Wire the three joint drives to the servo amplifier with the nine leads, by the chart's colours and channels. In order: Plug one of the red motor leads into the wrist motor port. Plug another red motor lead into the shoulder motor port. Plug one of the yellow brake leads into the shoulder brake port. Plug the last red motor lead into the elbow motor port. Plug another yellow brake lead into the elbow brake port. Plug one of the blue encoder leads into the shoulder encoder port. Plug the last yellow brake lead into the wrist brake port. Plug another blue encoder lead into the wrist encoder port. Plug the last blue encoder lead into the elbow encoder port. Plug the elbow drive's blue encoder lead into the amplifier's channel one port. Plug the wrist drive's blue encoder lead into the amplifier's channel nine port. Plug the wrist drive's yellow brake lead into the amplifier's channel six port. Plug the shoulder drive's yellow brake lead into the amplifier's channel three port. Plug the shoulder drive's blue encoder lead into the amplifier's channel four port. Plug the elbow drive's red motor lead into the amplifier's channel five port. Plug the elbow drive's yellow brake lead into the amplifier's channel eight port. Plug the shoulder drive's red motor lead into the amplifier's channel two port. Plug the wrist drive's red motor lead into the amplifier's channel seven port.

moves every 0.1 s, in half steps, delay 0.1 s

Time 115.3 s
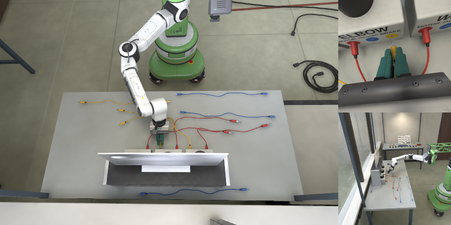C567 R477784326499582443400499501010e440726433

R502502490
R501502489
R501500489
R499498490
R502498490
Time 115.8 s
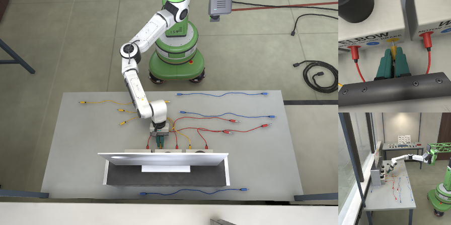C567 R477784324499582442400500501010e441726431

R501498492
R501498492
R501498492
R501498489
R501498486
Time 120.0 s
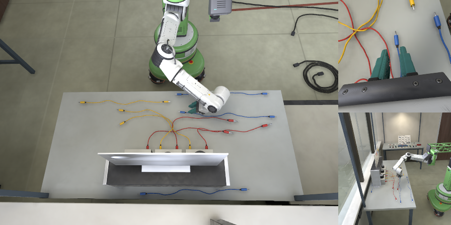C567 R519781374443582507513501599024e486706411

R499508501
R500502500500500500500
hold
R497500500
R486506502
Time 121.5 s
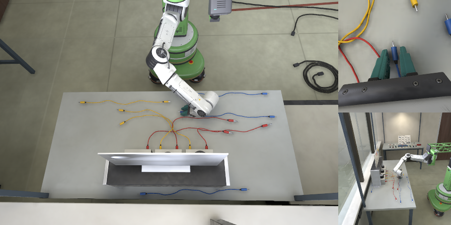C567 R508794376444582509515500599024e478711412

hold
hold
hold
hold
hold
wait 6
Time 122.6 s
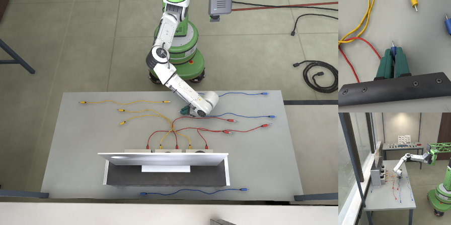C567 R508794376444582509515500599010e478711412

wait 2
R500476500
R502450496500494500500
R507442481500478500500
R511452464501460501500
R515466457501450501500
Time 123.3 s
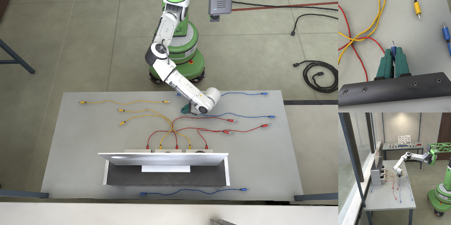C567 R509785373443582502504500600010e478706413

R518476454499448501500
R518484454497446500500
R520486453499446499500
R518488454500446500500
R520488453500446500500
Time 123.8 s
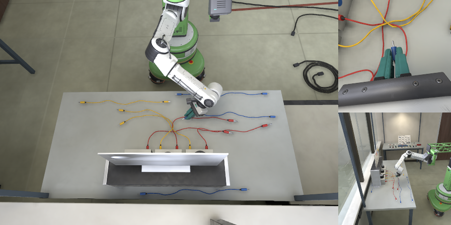C567 R514779361448582475456500590010e479699414

R521490455500446500500
R521492455500448500500
R522494456499448499500
R521498457499446499500
R521498457499446499500
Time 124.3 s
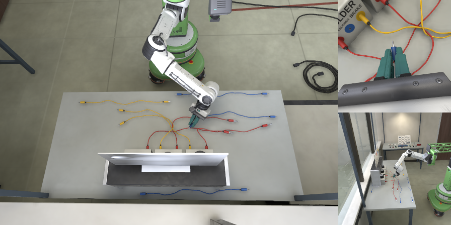C567 R520778349466582453419500558010e476697416

R524500458500446500500
R524502458500446500500
R522506456499448499500
R516514443499456499500
R513524433500468500500
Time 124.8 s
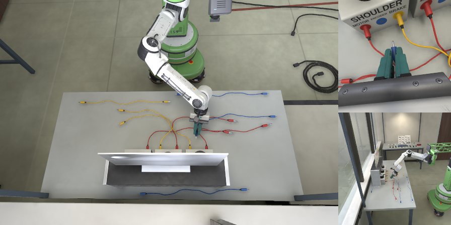C567 R526778337492582443401500513010e469700417

R508526440500482500500
R503520458
R500512479
hold
hold
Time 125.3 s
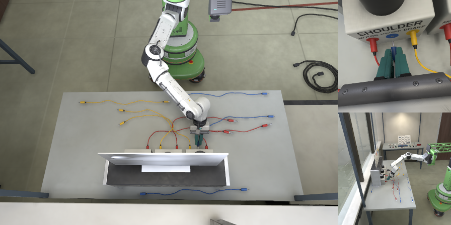C567 R528784325499582442400500502010e472710414

hold
R499500499
R499500493501500499500
R499502490
R499500490
R501500489
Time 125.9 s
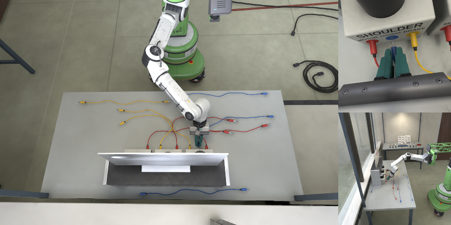C567 R527784324499582443400500502010e473711414

R501500489
R499500490
R499498493
R499498493
R499498490
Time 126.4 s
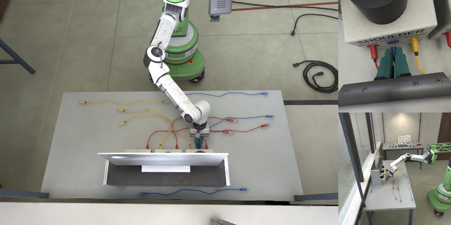C567 R527784322499582443400500502010e474712413

R499498487
R499498487
R498498486
R498498483
R498498483
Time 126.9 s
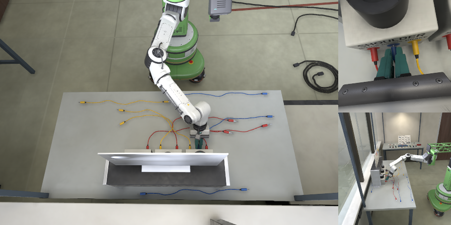C567 R527784320499583444400500502010e476713413

hold
R499498496
R500498500
R500498503
hold
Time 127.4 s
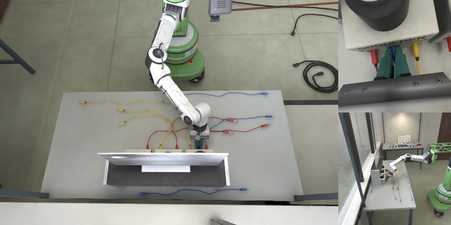C567 R527784319499582443400500502010e476713413

hold
R500498503500500500514
hold
hold
hold
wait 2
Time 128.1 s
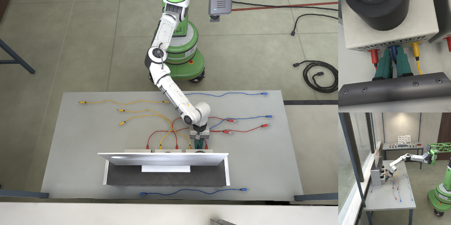C567 R527784319499582443400500502019e476713413

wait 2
R500496503
R498478515500498500500
R495460534500494500500
R477458558500480500500
R459466577500464500500
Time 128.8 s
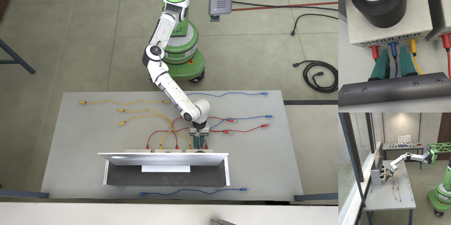C567 R527780323500582443400500500024e472709414

R441480584500454500500
R438494584501448499500
R434502582501444499500
R435502584501444499500
R435500584499444499500
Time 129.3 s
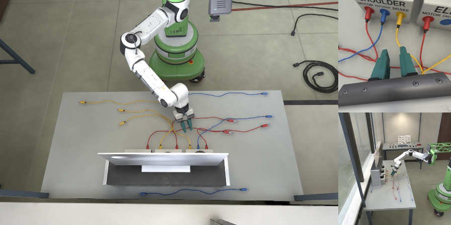C567 R512775344523582448408500460024e442707432

R435500584499444499500
R431502585501444499500
R432502587501442499500
R432502587500442497500
R432502587500444500500
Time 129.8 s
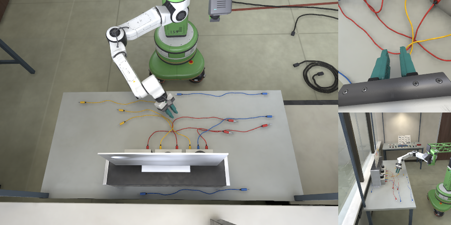C567 R494775367546582465440500420024e421722455

R431500588500444500500
R432504587501444499500
R440518580501448499500
R452532567501456499500
R473542542501472499500
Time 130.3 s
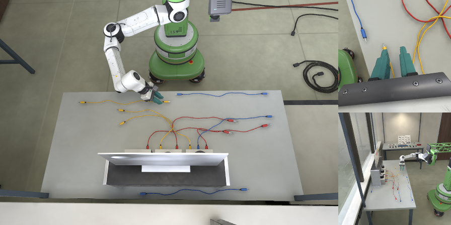C567 R476777389557582491485500401024e414731472

R493540519500488500500
R502526506
hold
hold
hold
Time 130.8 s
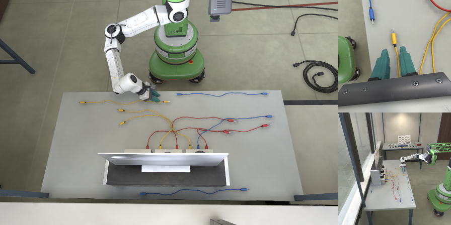C567 R473785395558582498498500400024e414736475

R511506501
R526514499
R537522497500498500500
R540526497
R536528498
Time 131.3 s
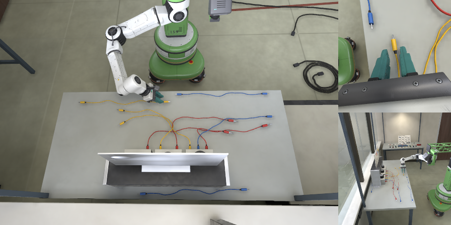C567 R479788394558582499498500400024e415737473

R526528499
R516522500
R508514501
R503506500
R500502500
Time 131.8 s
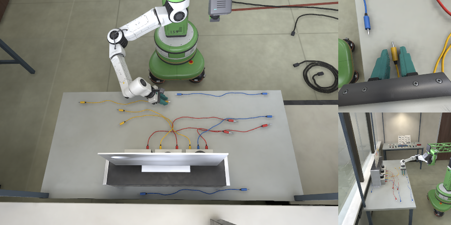C567 R484794394558582499499500400024e417741470

R500502500501500501476
hold
R500502500500500500500
hold
hold
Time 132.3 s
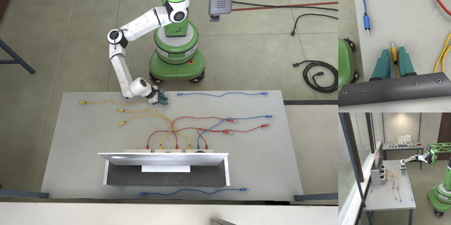C567 R484794394558582499499500400017e417741470

hold
hold
hold
R499474499
R493446493500506500500
R479430470500524500500
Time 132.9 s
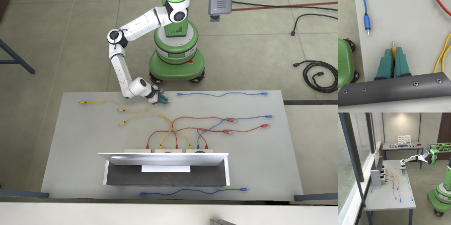C567 R484792394558582499498500400010e417740470

R461432447500540500500
R450438432500550500500
R445450429500556500500
R443460427500558500500
R443466427500556500500
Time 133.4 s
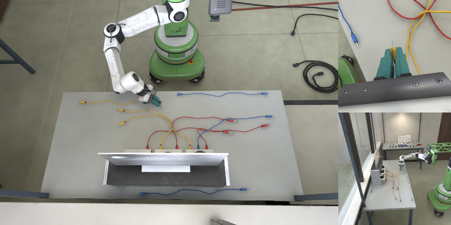C567 R474776380553582479463501407011e415729470

R443474427499556501500
R442482428499556501500
R440494430499556501500e505464482
R439504431499558501500e512462474
R439516431499558501500
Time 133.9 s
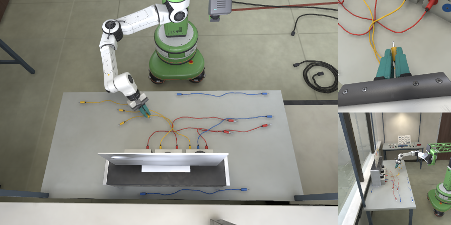C567 R458770360536582456422501438011e416720466

R439524431500556500500
R440526433500556500500
R442532431500554503500
R451538423500546503500
R464542420500534503500
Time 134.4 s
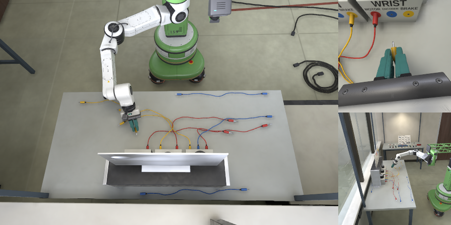C567 R442776342509582444401501485011e422715455

R480538435500520503500
R493528456
R499514477
hold
R500500500
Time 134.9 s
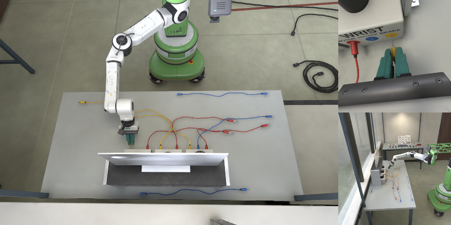C567 R437784327499582443400500502011e431720441

hold
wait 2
R499500499
R499500493499500499500
R501498489
R501498489
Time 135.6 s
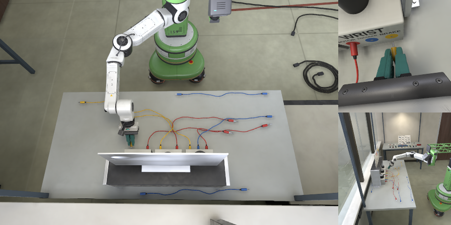C567 R437784326499582443400500502011e432721441

R501498489
R501500489
R499500490
R499500493
R499498493
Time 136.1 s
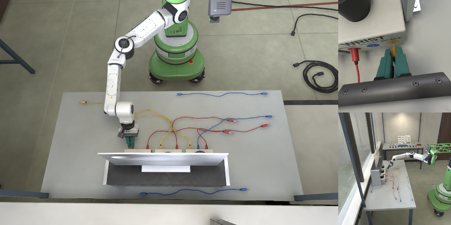C567 R437784323500582443400500501011e434722438

R499500490
R499500487
R499500487
R498500486
R498500483
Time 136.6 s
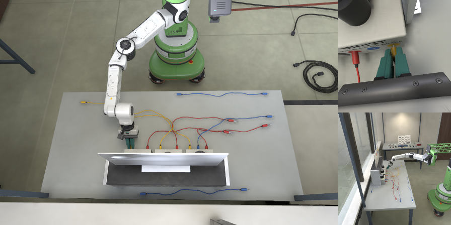C567 R437784322500582443400501501011e436723437

R498500483
hold
R499498493
R499500499
R500500503
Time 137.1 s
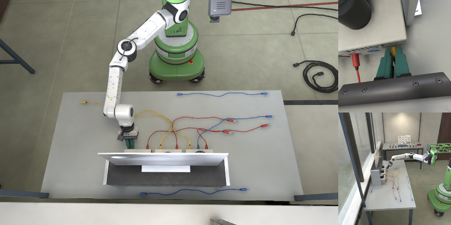C567 R437784320500583444400501501011e437724435

hold
R500498503
hold
hold
R500498503500500500513
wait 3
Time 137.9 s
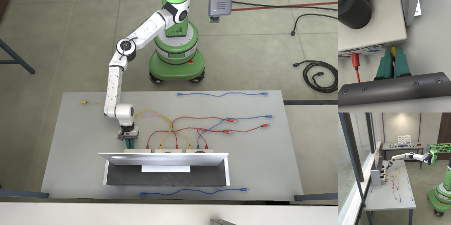C567 R437784320499582442400500501011e436724436

hold
hold
R500494506
R502474520
R510458539500506500500
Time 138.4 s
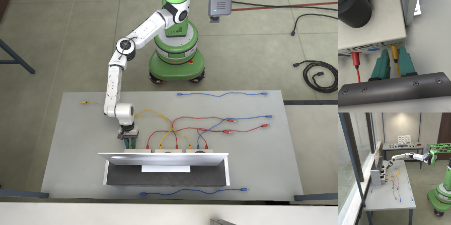C567 R437783322499582442400500502024e436723437

R535456560501520499500
R559468576501532499500
R570484579500540500500
R572498578501542499500e518422505
R576502577503544500500e524446494
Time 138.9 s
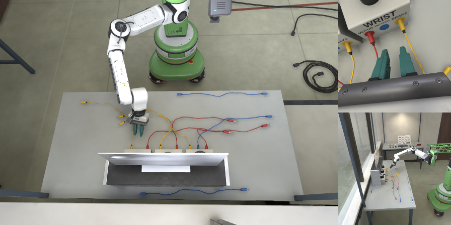C567 R450775339485581444403501526024e432701445

R580500581503548500500e525466486
R587498583500550500500e525484477
R586500585500550500500e524504470
R586500585503548500500e536504460
R587500586503550500500
